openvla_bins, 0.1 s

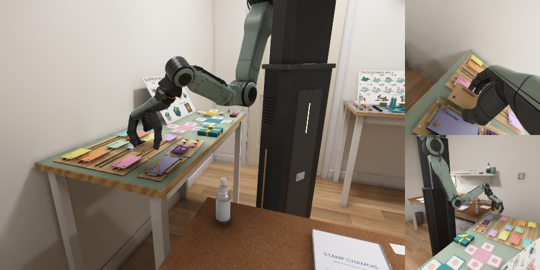R -186 28 771, 1 96 29, -93 -10 37, 52, tips 20 20 149, 31 90 150, 9 91 150, -14 50 68. Base. Camera 342, -1 -95 -30

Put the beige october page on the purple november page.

138 131 125 128 128 128 82 128 128 128 128 128 128 128 128 128 128 128 128 128 128 128
